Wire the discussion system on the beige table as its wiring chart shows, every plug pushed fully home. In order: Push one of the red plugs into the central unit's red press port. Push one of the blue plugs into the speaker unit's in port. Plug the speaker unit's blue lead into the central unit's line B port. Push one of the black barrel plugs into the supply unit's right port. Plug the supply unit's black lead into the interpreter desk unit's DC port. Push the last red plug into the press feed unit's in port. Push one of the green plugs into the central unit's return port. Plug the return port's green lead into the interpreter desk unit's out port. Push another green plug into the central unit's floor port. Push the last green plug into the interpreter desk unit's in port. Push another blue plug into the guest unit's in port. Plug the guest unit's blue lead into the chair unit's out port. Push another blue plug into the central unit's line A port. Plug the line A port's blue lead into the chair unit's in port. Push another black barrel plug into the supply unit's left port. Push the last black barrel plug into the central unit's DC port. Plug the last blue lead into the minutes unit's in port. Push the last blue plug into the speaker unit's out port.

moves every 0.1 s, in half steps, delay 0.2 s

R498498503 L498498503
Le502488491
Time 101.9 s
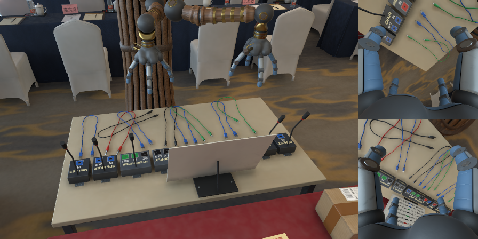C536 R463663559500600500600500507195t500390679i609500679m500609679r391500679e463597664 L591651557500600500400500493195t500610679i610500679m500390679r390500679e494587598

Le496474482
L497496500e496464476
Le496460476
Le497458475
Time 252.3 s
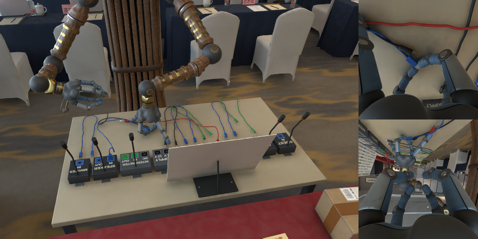C536 R399682548586543527503443582038t500471679i529500679m500529679r471500678e312674628 L459738546500600500566500575005t500512660i644500659m500487660r359500662e544646604

Li492500506m500522482
L503498502
L503484502
L502468501497500498500i492500506r508500506
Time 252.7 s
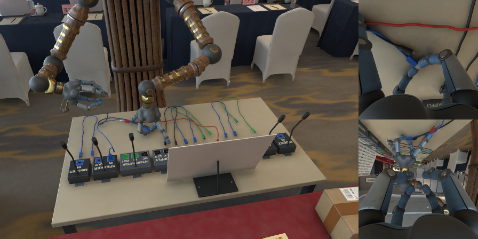C536 R399682548586543527503443582038t500471679i529500679m500529679r471500678e312674628 L459738546500600500566500575005t500512660i644500660m500487660r359500662e544646604

L499456502494502495500i492500506r508500505
L496446502489504489500i492500505r508500505
L493438502482504481500i492500505r508500505e492460465
L490434503479506478500i492500505r508500505
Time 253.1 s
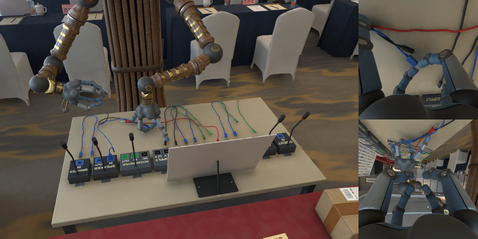C536 R399682548586543527503443582038t500471679i529500679m500529679r471500678e312674628 L459731546503600497567501574005t500512660i633500667m499487660r370500669e545643602

L490430500479508475500i492500505r508500504
L487426500479506475500i491500505
L483422502479506475500
L479420501477506477500i495500502r504500502e454450451
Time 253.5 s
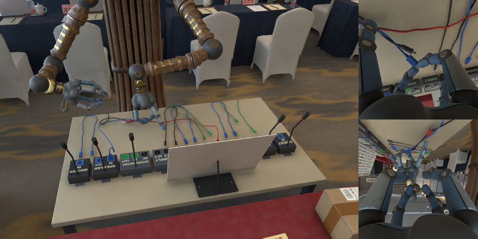C536 R399682548586542527502443582038t500471679i529500679m500529679r471500678e312675628 L457716545519596480571501571005t500512660i623500674m499487660r380500675e541633593

L474414500477504477500
L472412500477502477500i497500501r503500501
L470412499477502477500e436448455
L469412501477504477500e428412446
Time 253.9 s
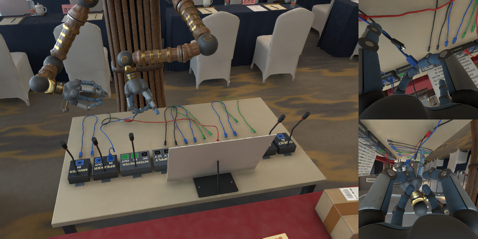C536 R399682548586542527502443582038t500471679i529500679m500529679r471500678e312674628 L453697545533587463573501568005t500512660i617500676m499487660r384500677e530623583

L470412502477504477500e416374442
L478430503482502484500e431392458
L489466501e465446483
L502494501500498497500
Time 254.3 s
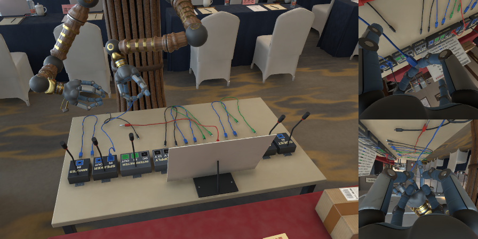C536 R399682548586542527502443582038t500471679i529500679m500529679r471500678e312674628 L446677544545572447576501565005t500512660i616500677m499487660r385500677e515601573

hold
hold
L500498503
hold
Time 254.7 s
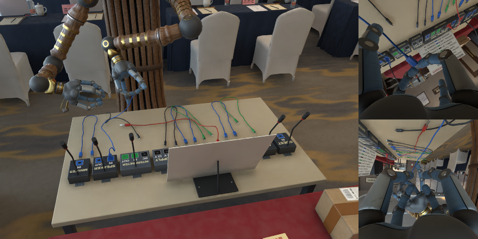C536 R399682548586543527503443582038t500471679i529500679m500529679r471500678e312674628 L446675544547571447575500566005t500512660i616500677m499487660r385500677e513599572

hold
hold
hold
hold
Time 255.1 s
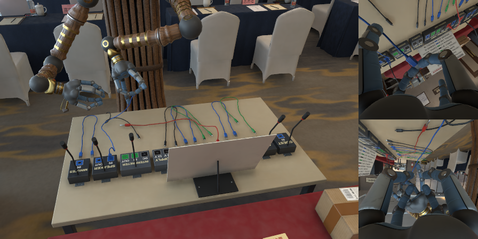C536 R399682548586542527502443582038t500471679i529500679m500529679r471500678e312674628 L446675544547571447575500566005t500512660i616500677m499487660r385500677e513599572

hold
hold
hold
hold
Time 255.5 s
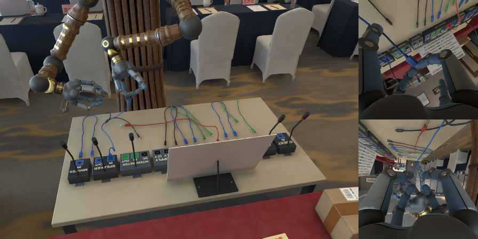C536 R399682548586543527503443582038t500471679i529500679m500529679r471500678e312674628 L446675544547571447575500566005t500512660i616500677m499487660r385500677e513599572

hold
hold
hold
hold
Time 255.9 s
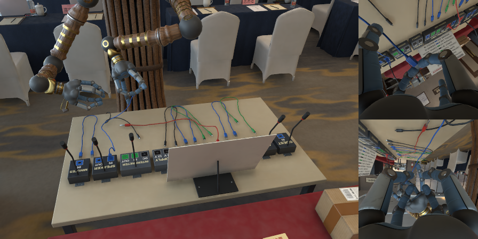C536 R399682548586543527503443582038t500471679i529500679m500529679r471500678e312674628 L446675544547571447575500566005t500512660i616500677m499487660r385500677e513599572

hold
hold
hold
hold
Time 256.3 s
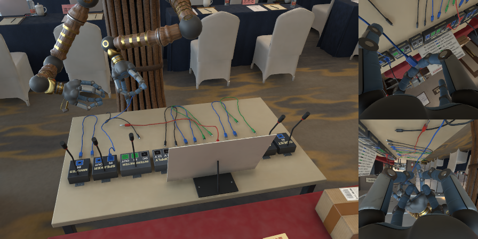C536 R399682548586543527503443582038t500471679i529500679m500529679r471500678e312674628 L446675544547571447575500566005t500512660i616500677m499487660r385500677e513599572

hold
L507504508500496516500e525490504
L510508513502492530500e551480510
L512508514504490534500e558478513
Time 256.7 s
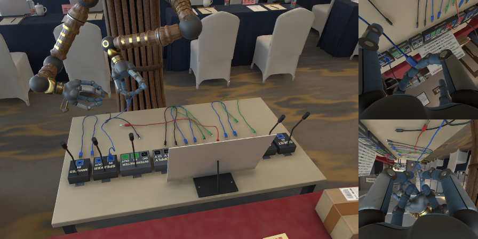C536 R399682548586542527502443582038t500471679i529500679m500529679r471500678e312675628 L446676544546571447575501566005t500512660i616500677m499487660r385500677e515599573

L512510514504490534500e559480516
L512510514507488533500e562496521
L512510514507488533500e572518529
L512510514507488533500
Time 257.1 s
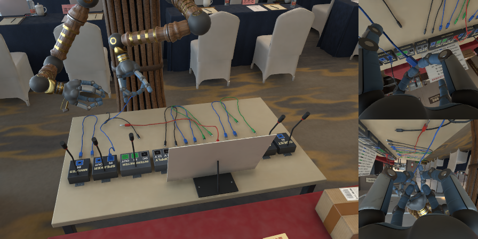C536 R399682548586543527503443582038t500471679i529500679m500529679r471500678e312674628 L447678546533581451568516571005t500512660i616500677m499487660r385500677e525595575

L512510514508488532500
L512510514510486533500
L512512514511486531500
L510512513512486530500e562558551
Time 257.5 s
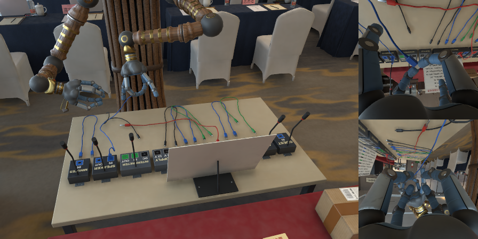C536 R399682548586542527503443582038t500471679i529500679m500529679r471500678e312675628 L449681549516590459555527579005t500512660i616500677m499487660r385500677e540601582

L510512513512486530500e558562556
L512510514512486530500
L512512514513486528500
L512512514513486528500
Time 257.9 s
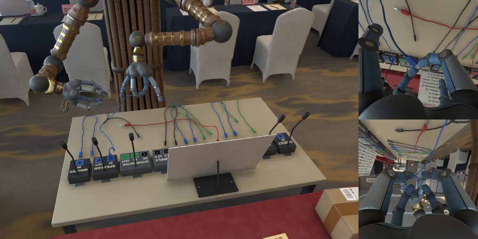C536 R399682548586542527503443582038t500471679i529500679m500529679r471500678e312674628 L450684552498595468539530587005t500512660i616500677m499487660r385500677e553613593

L512512514516484528500
L510512513517484526500
L511512511517486526500
L511512511517486526500
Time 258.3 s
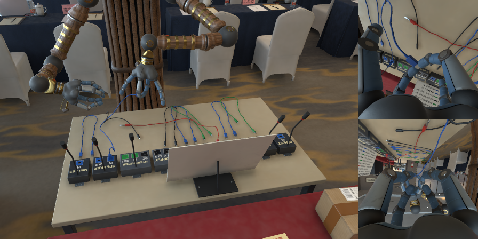C536 R399682548586543527503443582038t500471679i529500679m500529679r471500678e312674628 L452687556479595479520525595005t500512660i616500677m499487660r385500677e565626608

R506500505 L512512514520486526500e522536550
R533504510502500491500 L512512514521486525500
R562506516503500480500 L510512513523486523500
R575508518504500475500 L510514513523486523500
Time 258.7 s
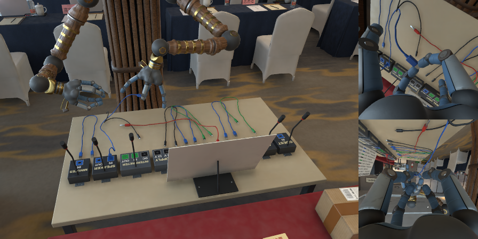C536 R399682548586543527503443582038t500471679i529500679m500529679r471500678e312675628 L453690558464593488507515599005t500512660i616500677m499487660r385500677e569632617

R575510521506500477500e556536516 L510514513523488523500
R575510521506500477500e556532516 L510514513524488521500
R574510520504500475500e560532517 L509510512524490519500
R575510521504500475500e565530518 L504506508514494511500
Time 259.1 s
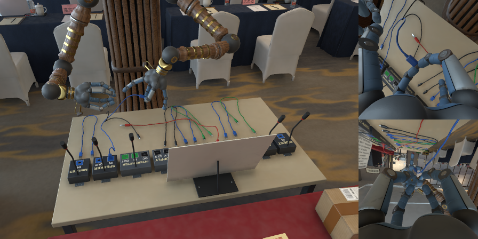C536 R417684552593524528491440580038t500471679i529500679m500529679r471500678e327684633 L455693561447585501494495600005t500512660i616500677m499487660r385500677e571643629

R569508519505502478500e560526517 L502502504505498504500
R541504512503502487500
R511502506501500496500
hold
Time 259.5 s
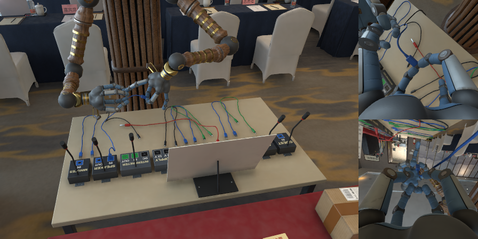C536 R432686556596507529481440578038t500471679i529500679m500529679r471500678e339690637 L456694563441581506491486599005t500512660i616500677m499487660r385500677e571645631

hold
R500498503 L499498502
hold
R513506506i500501499 Lt500485488m501523481
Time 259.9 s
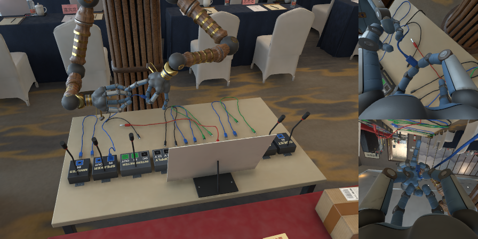C536 R432686556596506529481440578038t500471679i529500679m500529679r471500678e339690637 L455694563441581506491486599005t500512660i616500677m499487660r385500677e571645631

R537518511
R551522512498498499500
R547518512493496499500
R537508509484492498500e497492472
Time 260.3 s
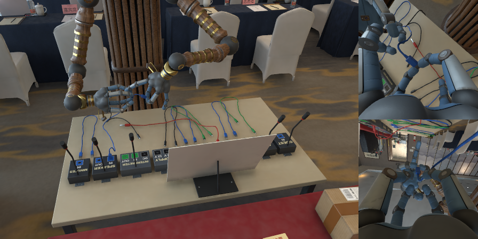C536 R438688557595506529480440578038t500471679i529501678m500529679r471500678e343691637 L455694563441581506491486599005t500512660i616500677m499487660r385500677e571645631

R527498508477486497500i500499501
R521492506472482496500
R519488505472480493500i501499501
R518490506478484493500
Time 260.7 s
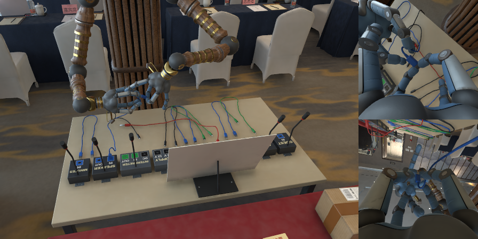C536 R445690559593509537472452583038t500471679i528501678m500529679r471500678e341688629 L456694563441581506491486599005t500512660i616500677m499487660r385500677e571645631

R518494509488492496500
R514498508496498499500
R508498506
hold
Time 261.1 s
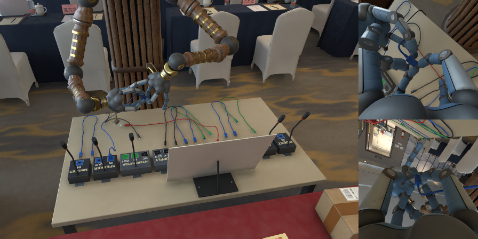C536 R449689560589511545461464585038t500471679i529500679m500529679r471500678e341686622 L456694563441581506491486599005t500512661i616500677m499488660r385500677e571645631

hold
Rt500504500i495500500m500495500r504500500
hold
Rt500504501i494500500m500495500r504500501
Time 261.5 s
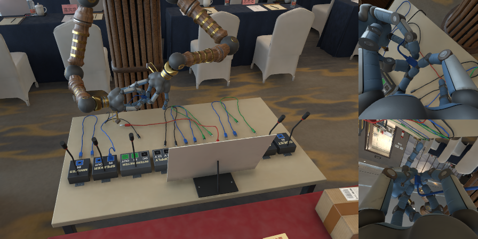C536 R450688560589511544462465585037t500472679i529500679m500529679r471500678e341687623 L456694563441581506491486599005t500512661i616500677m498488660r385500677e571645631

Rt500504501i494500500m500495500r504500501
Rt500504500i494500500m500495500r505500500
Rt500505500i494500500m500494500r506500500
Rt500505500i494500500m500494500r506500500 Lt500484487m504523481
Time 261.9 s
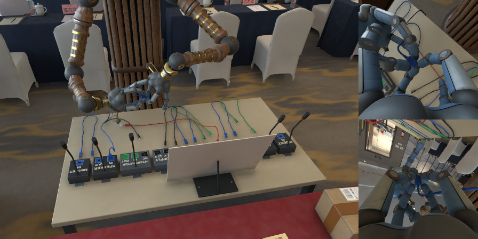C536 R450688560589511544462465585025t500478679i522500679m500523679r476500680e341687623 L456694563441581506491486599005t500512661i616500677m498488660r385500677e571645631

Rt500505500i494500499m500494499r506500499
Rt500499500i493500499m500494499r507500499
Ri498500499m500499499r506500499
Rr505500500
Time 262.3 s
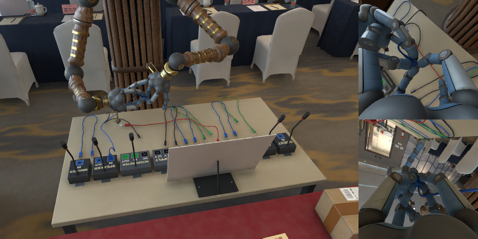C536 R450688560589511544462464585014t500483679i516500680m500517680r482500679e341687623 L456694563441581506491486599005t500512661i616500677m499488660r385500677e571645631

Rt500512494i483501490m500484491r514500491
Rt500523487i468501478m500469479r528500479
Rt500523486i466501476m500467478r530500477
Rt500520488i469500479m500471481r527500481 Lt500492494m501513491
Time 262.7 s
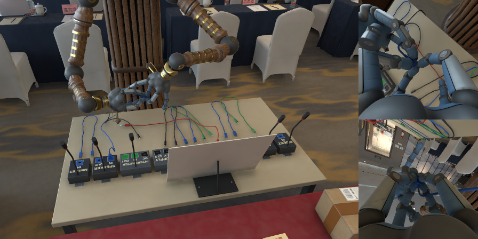C536 R450689561589511545462465585011t500484678i514500679m500515678r487500679e341687623 L455694563441581506491486599005t500512661i616500677m499488660r385500677e571645631

Rt500522486i466500475m500468477r530500478 Lt500500501m500501500
Rt500521487i467500477m500469479r529500479 Lt500501500m500499500
Rt500519488i470500479m500472481r526500481 Lt500501499
Rm501472481 Lt500501499m500499499
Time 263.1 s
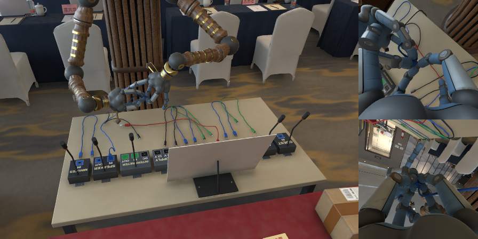C536 R450689560589511544462465585009t500485678i513500679m500514678r487500678e341687623 L456694563441581506491486599006t500513661i616500677m498487661r385500677e571645631

Rt500520488 Lt500501499m500499499
Lm500499499
hold
L505492504t500505500i509500496m501495501r491500496
